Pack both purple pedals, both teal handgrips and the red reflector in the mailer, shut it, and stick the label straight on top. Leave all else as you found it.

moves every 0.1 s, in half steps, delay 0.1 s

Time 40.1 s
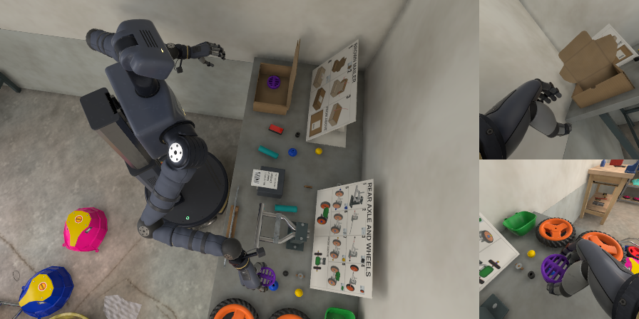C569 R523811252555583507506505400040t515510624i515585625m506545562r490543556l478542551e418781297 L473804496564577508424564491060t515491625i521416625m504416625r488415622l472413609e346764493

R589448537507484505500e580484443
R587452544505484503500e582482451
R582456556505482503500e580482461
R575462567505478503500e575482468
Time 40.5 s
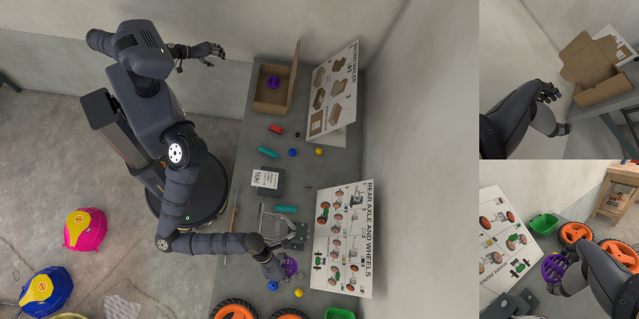C569 R545798262550585518518510402040t515510624i515585625m506545562r490543556l478542551e435778284 L473804496564577508424564491060t515491625i521416625m504416625r488415622l472413609e346764493

R566468578505476503500e569484476
R557476588505476503500e563486481
R546484597505476503500e554486486
R536492601504476502500e548488491
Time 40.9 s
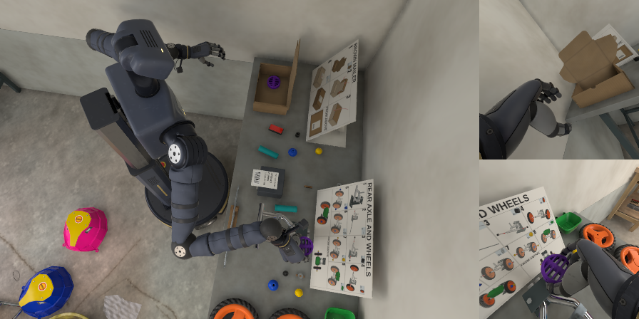C569 R557793278544585529533515407040t515510624i515585625m506545562r490543556l478542551e451774278 L473804496564577508424564491060t515491625i521416625m504416625r488415622l472413609e346764493

R526498604504476502500e542492493
R517500606504474502500e540490495
R510504607504474502500
R505508608504476502500
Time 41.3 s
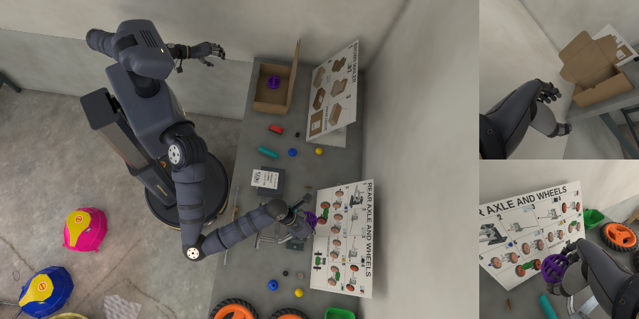C569 R563792302536585539549518415040t515510624i515585625m506545562r490543556l478542551e461772276 L473804496564577508424564491060t515491625i521416625m504416625r488415622l472413609e346764493

R500510608504476502500
R494510607503476500500e540488500
R489512607503478500500e541486499
R483512606504478502500e545488504
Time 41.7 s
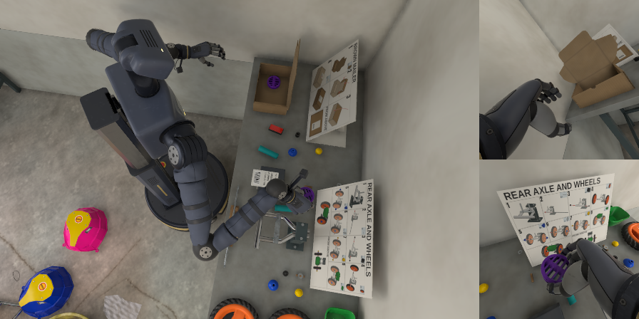C569 R563794326528584546564520426040t515510624i515585625m506545562r490543556l478542551e470770276 L473804496564577508424564491060t515491625i521416625m504416625r488415622l472413609e346764493

R480512606504478502500e548490507
R477512603506478500500e550494513
R473514604506478500500e550502518
R470512604504478499500e550514528
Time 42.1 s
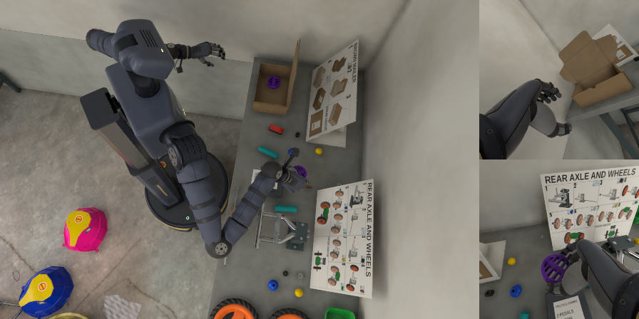C569 R557797353518583553576523439040t515510624i515585625m506545562r490543556l478542551e481768278 L473804496564577508424564491060t515491625i521416625m504416625r488415622l472413609e346764493

R469512602504480499500e544528536
R466514602506480500500
R465512604507480499500
R465512604506480498500
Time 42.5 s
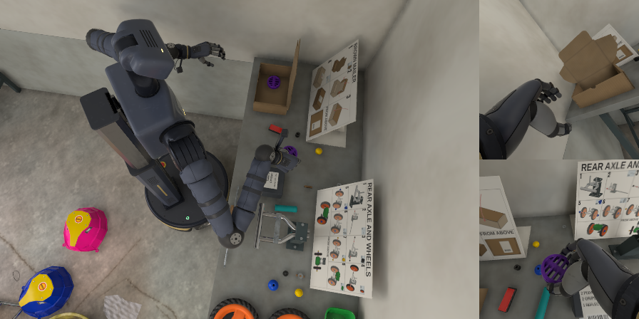C569 R551800373511582557584524450040t515510624i515585625m506545562r490543556l478542551e491774286 L473804496564577508424564491060t515491625i521416625m504416625r488415622l472413609e346764493

R465512604505480496500
R466514602505480496500
R466516602505480496500e515546576
R469516602505482496500e514540578
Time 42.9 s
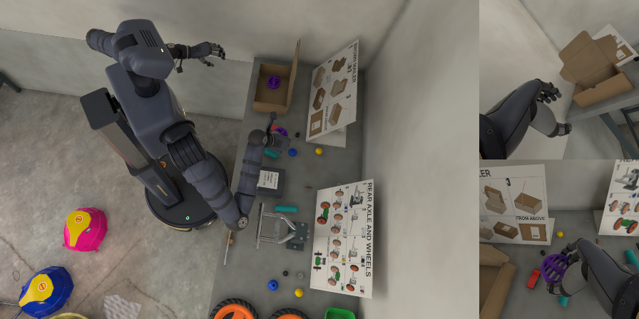C569 R542803399503579561591523466040t515510624i515585625m506545562r490543556l478542551e496787303 L473804496564577508424564491060t515491625i521416625m504416625r488415622l472413609e346764493

R473516604505482496500e512536582
R477516606503482495500e510532583
R482516605502480493500e510524583
R487518605502480493500e511518580
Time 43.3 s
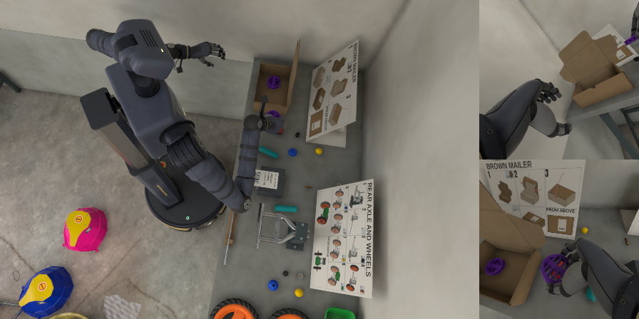C569 R536807422497578563596520480040t515510624i515585625m506545562r490543556l478542551e499795321 L473804496564577508424564491060t515491625i521416625m504416625r488415622l472413609e346764493

R494520607501482492500e512512582
R501520607501482492500e512506582
R507522607501482492500e513500581
R511524606499482490500e513494581
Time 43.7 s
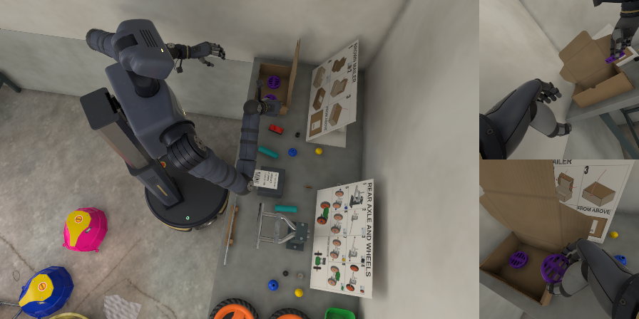C569 R535811446492578562599514495040t515510624i515585625m506545562r490543556l478542551e501798340 L473804496564577508424564491060t515491625i521416625m504416625r488415622l472413609e346764493

R516526605499482490500e513488581
R519530602499484490500e511482580
R522536600497484490500e509480582
R526540596497484490500e506476581
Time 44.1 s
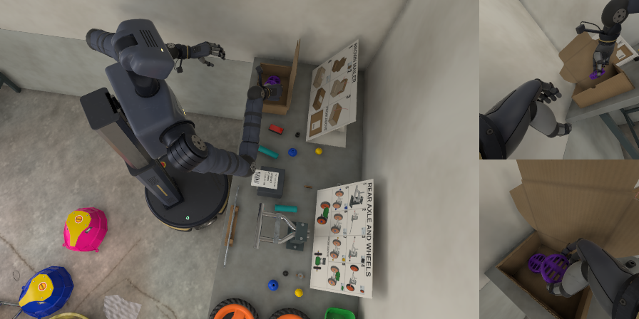C569 R538818470490580560599506508040t515510624i515585625m506545562r490543556l478542551e504795358 L473804496564577508424564491060t515491625i521416625m504416625r488415622l472413609e346764493

R525546581498488491500e501476572
R520548564499490493500
R517544541499494496500
R510536521
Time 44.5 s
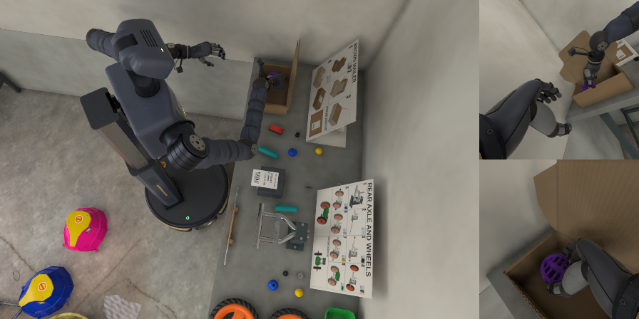C569 R542827486489582557598501517040t515510624i515585625m506545562r490543556l478542551e505790375 L473804496564577508424564491060t515491625i521416625m504416625r488415622l472413609e346764493

R506526508500500500500
R504518502
R502510499
hold
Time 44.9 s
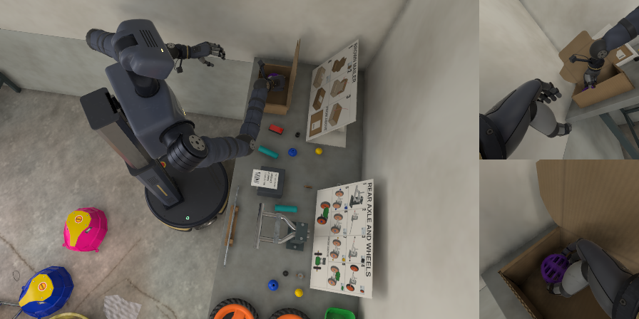C569 R544833489489582556598500519040t515510624i515585625m506545562r490543556l478542551e503789379 L473804496564577508424564491060t515491625i521416625m504416625r488415622l472413609e346764493

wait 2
Rt500507500i500494500
R502498499502500499500t500501500i500500501
Rt500498500i500501500
Rt500497500i500502500
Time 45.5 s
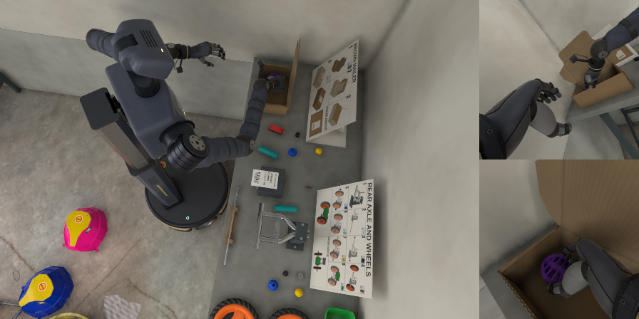C569 R544833489489582557598500519041t515510625i515586626m506545562r490543556l478542551e503790379 L473804496564577508424564491060t515491625i521416625m504416625r488415622l472413609e346764493

R500500500501500502500t500496500i500503500
R500498500t500492500i500507500m500499503r500499502l500499501
R500490500t500489500i500510500m500499506r500497503l501497503
R500482500499500498500r500499505l501498505
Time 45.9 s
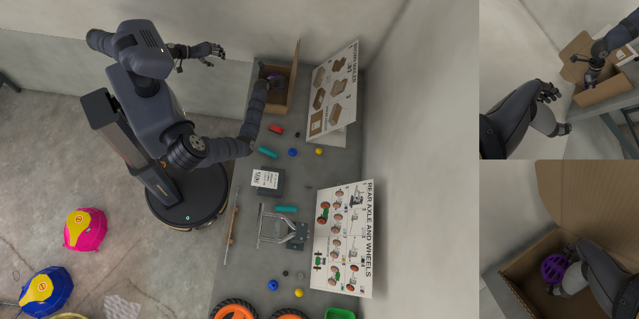C569 R544833489489581557598500519048t515505625i515590626m506545563r490543556l478542551e503790378 L473804496564577508424564491060t515491625i521416625m504416625r488415622l472413609e346764493

R502472499t500495500m500500506r500499503
R502468499m500500506r500501505l500500502
R500480500498500501500m500499505r500499505l500501503
hold
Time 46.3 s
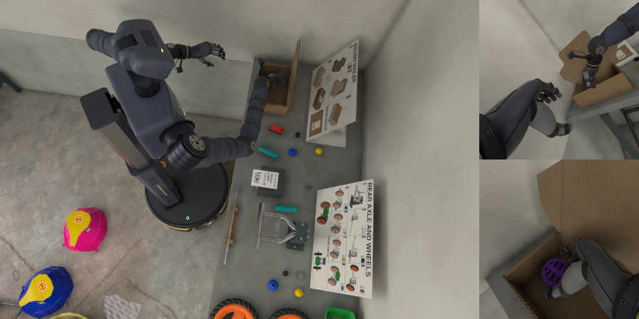C569 R544827488490582557598500518061t515496625i515598626m506544571r490541561l479539556e504789378 L473804496564577508424564491060t515491625i521416625m504416625r488415622l472413609e346764493

Rr500499503l500500503
Rm500500501
R500498497t500503500i500497500
R498486488503504497500t500511500i500489500
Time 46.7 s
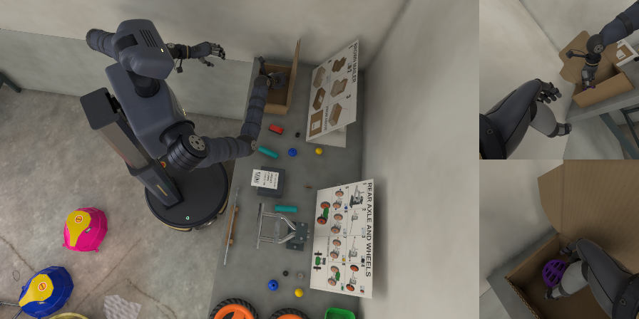C569 R544827489489582556598500519060t515496625i515598626m506543574r490540566l478539559e505789378 L473804496564577508424564491060t515491625i521416625m504416625r488415622l472413609e346764493

R494474474505508493500
R485468445510516487500t500510500i500490500e489532441
R480464415513524481500t500510500i500491500e477546417
R477466399516530479500t500503500i500497500m500500499r500500499l501500500e462550412
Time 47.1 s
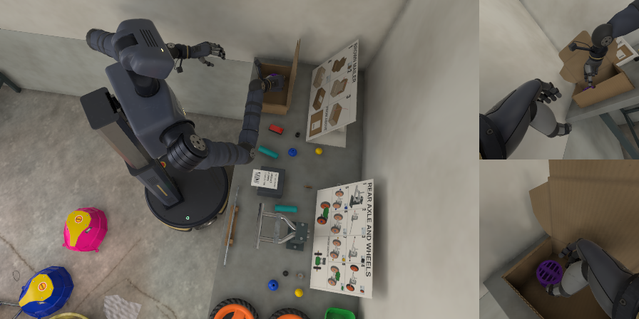C569 R542821480501579561599492509042t515508625i515585626m506543574r490540566l478539559e503793371 L473804496564577508424564491060t515491625i521416625m504416625r488415622l472413609e346764493

R479470395516532479500t501514499i501486499m500500497r500500498l501500499e453546417
R479474395516536481500t500502500i500498500m500501500r499500500l500500501e448538423
R480478393514538483500t500499500i500499500m500500501r500500501e447532432
R484480395510540484500t500497500r500500501e448526445
